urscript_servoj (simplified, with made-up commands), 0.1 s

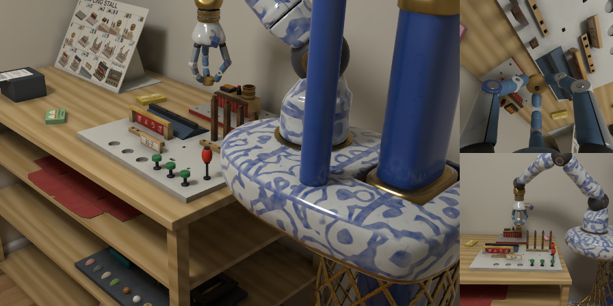R joints -26 45 -57 102 44 59 -78, 509 -118 179, 0 1 -100, 88 47 0, 33, tips 0 -23 146, 22 13 146, -21 13 146. Torso joints 591. Base. Camera -579 870 647, 64 -63 -43, -70 -72 1
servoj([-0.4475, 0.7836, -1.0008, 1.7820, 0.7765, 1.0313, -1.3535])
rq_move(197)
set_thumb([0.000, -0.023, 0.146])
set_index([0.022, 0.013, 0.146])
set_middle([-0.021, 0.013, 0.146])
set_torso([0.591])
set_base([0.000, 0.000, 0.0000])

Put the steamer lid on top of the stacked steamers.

servoj([-0.3181, 0.8103, -0.9959, 1.7064, 0.7798, 1.0690, -1.4357])
rq_move(223)
set_thumb([0.000, -0.016, 0.144])
set_index([0.014, 0.008, 0.143])
set_middle([-0.013, 0.007, 0.143])
